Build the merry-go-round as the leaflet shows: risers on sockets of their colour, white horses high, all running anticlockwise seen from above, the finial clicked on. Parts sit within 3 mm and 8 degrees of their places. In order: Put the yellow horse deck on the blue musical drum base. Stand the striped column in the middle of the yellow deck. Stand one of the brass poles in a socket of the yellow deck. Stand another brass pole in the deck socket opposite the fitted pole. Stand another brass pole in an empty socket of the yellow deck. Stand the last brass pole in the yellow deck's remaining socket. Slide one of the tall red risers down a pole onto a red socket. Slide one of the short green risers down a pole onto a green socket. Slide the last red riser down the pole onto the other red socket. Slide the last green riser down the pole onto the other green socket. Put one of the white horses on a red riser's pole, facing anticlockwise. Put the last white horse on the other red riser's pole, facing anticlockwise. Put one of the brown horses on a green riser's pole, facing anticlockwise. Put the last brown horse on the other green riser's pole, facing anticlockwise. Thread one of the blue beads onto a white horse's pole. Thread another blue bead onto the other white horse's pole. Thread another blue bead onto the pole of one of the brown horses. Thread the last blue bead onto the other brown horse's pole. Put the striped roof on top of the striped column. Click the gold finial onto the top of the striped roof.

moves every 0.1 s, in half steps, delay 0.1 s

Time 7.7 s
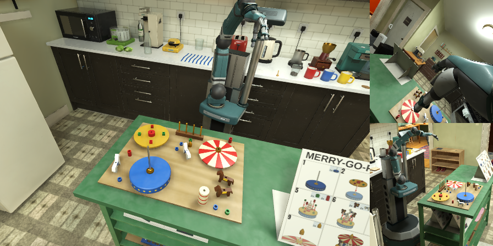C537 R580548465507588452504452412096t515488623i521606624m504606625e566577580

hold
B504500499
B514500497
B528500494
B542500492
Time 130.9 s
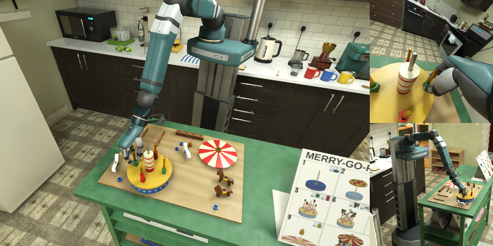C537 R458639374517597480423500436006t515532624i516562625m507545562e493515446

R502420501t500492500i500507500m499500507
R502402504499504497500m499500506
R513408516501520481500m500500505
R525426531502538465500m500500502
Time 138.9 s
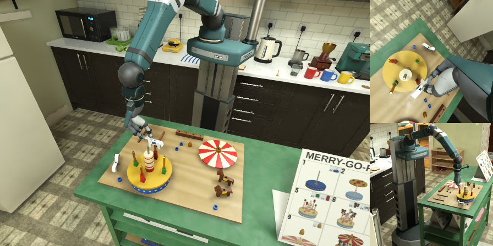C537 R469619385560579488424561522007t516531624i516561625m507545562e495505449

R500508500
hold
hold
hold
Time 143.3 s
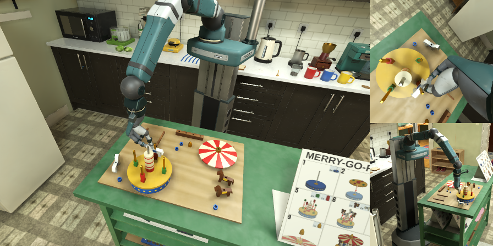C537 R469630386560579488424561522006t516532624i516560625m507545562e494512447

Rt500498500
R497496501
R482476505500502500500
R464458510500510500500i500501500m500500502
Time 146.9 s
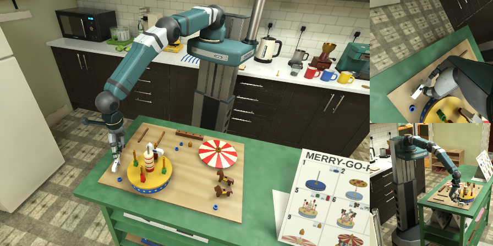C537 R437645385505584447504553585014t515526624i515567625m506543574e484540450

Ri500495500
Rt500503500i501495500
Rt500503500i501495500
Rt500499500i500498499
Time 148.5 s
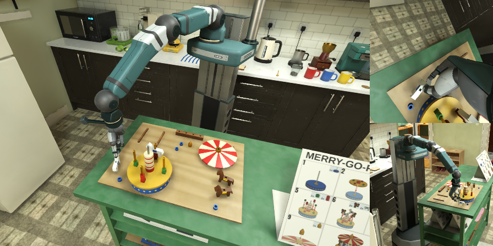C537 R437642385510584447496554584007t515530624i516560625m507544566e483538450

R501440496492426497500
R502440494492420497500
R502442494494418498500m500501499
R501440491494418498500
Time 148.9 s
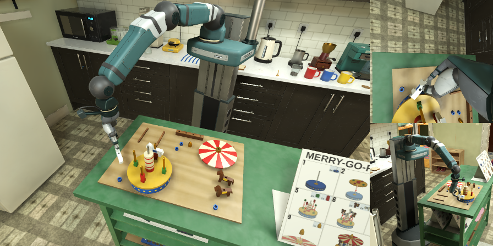C537 R439630384538581455457559569007t516530624i516560625m507544563e483528451

R501440491494418498500
R504442491494418498500
R504444491496418499500
R510446490496418499500
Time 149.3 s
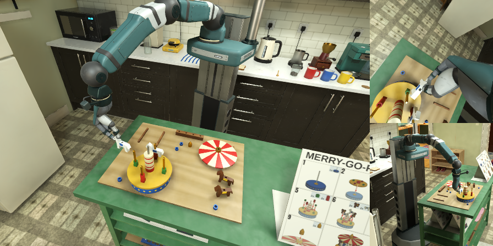C537 R440618384558579480427561531008t516530624i516560625m507545563e483523452

R515448486496418499500
R521452480496416499500
R527456478497416501500
R533462477497418501500
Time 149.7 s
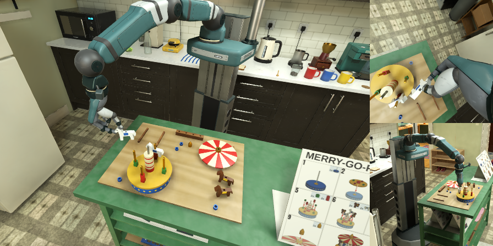C537 R443608382560579514423561484008t516530624i516560625m507545563e484521451

R536464476496418502500
R537466474496418502500
R538468473496418502500
R542474471499418502500
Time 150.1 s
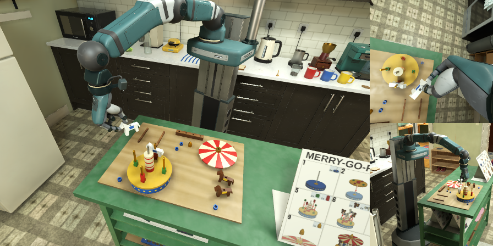C537 R450600378542581542444559442008t516530624i516560625m507545563e489521448

R545478470499418502500
R546482468498418503500
R547486467498418503500
R547490464498418503500
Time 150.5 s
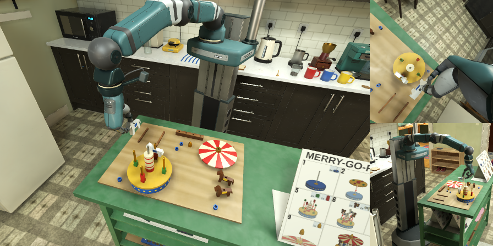C537 R458596372510582556484557420008t516530624i516560625m507545563e494522444

R548494462499418504500
R550496462499420504500
R552500463499420504500
R544508467499418504500
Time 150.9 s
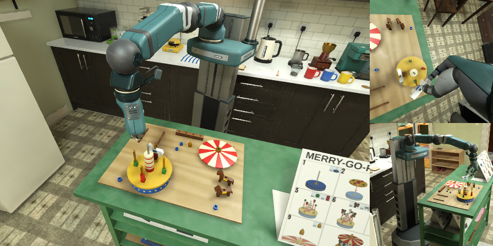C537 R466595364475582551529557423008t516530624i516560625m507545563e501527440

R536520472498418506500
R527536478498418506500
R521546483498420506500
R514560490498428506500
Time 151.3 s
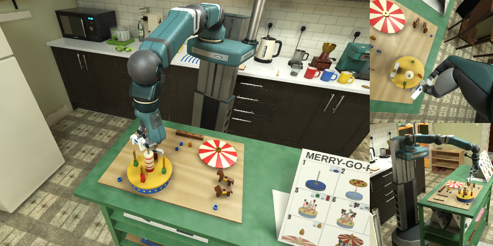C537 R472600357448581528564558451008t516530624i516560625m507545563e507528437

R507564493498442506500
R502544497498464503500
hold
R500500500500498500500
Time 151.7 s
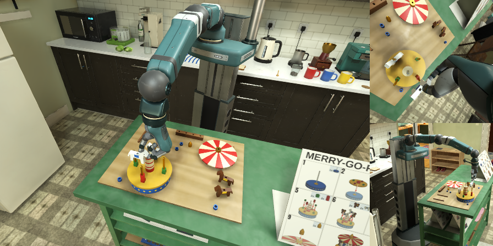C537 R473610355439579507576560475008t516530624i516560625m507545563e509528437

hold
hold
R508520498499496502500
R517538500497492501500
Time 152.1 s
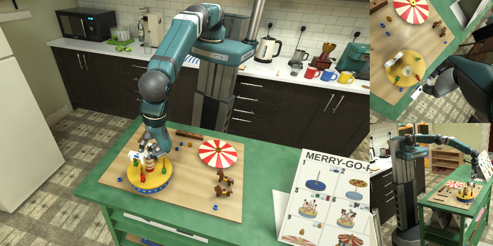C537 R473610355439579507576560475008t516530624i516560625m507545563e509528436

R517538500499492502500
R510524500499494502500
R504516498
R499512497
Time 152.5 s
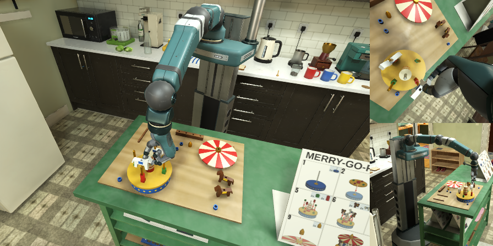C537 R476617355438579503576561478008t516530624i516560625m507545563e510529436

R498512499500500500500
R498512499
R500512500
R500510500
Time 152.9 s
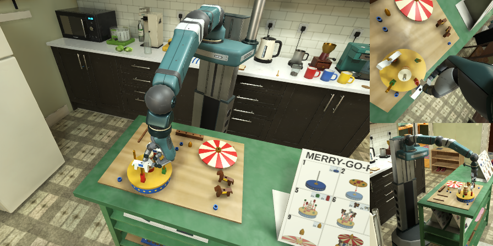C537 R476620354438579503576561478008t516530624i516560625m507545563e510532436

R500506500
hold
hold
R500510500500502500500
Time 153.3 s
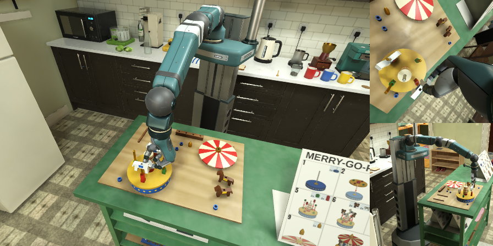C537 R476621354438579503576561478008t516530624i516560625m507545563e510533436

R500520500
R500532500500502500500
R498536499
R500534500
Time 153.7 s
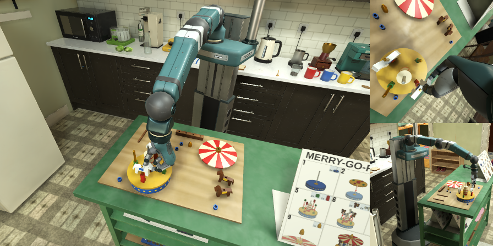C537 R476626354438579504576561477008t516530624i516560625m507545563e510537436

R500526500
R500514500
hold
hold
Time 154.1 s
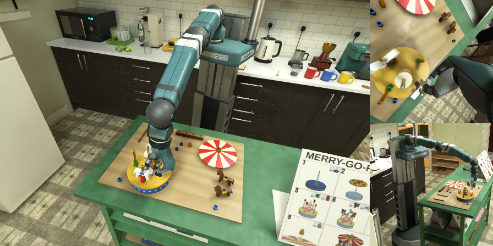C537 R476630354438579504576561477008t516530624i516560625m507545563e510544436

Rt501509498i501491497
Rt500503499i500497499
Rt500499500i500501500
Rt500497500i500503500
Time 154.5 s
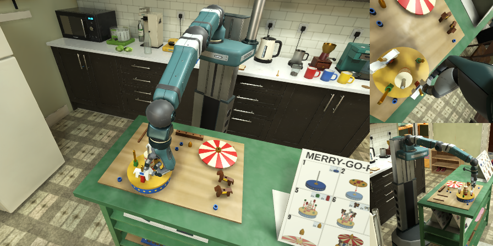C537 R476630354438579504576561477009t516529624i516560625m507545563e510544436

Rt500496500i500504500
hold
Rt500499500i500505500m500499503
Rt500501500m500500504
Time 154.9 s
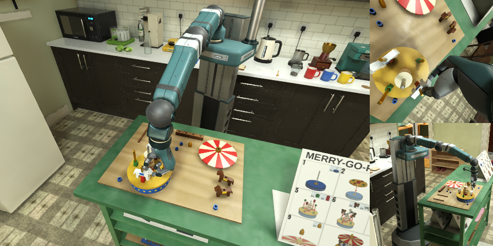C537 R476630354438579504576561477015t516525624i516564625m507545563e510544436

R503496499m500498507
R517478500500498500500i499501500m500499507
R533460498500500500500m499500506
R543448498499526497500
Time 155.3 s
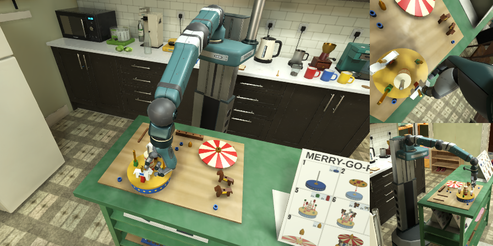C537 R478627354438579503576561478014t516526624i515568625m507543571e511541436

R546452500500554493500m500500502
R544456499501572491500m500500502
R543460501501578491500
R543464498501578491500
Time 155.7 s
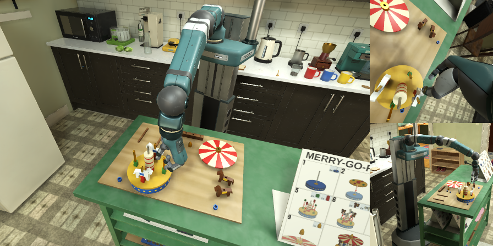C537 R488618354448581525565557450014t516526624i515568625m506543574e514532435

R541470497501578491500
R541482494503578492500
R540490491503578492500
R540500491502578494500
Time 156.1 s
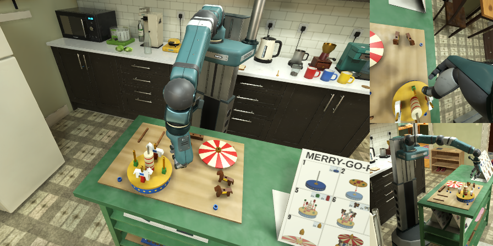C537 R497613354474583549532555423014t516526624i515568625m506543574e517531434

R538504490502578494500
R537508489502580494500
R536512490502578494500
R534516492502578497500
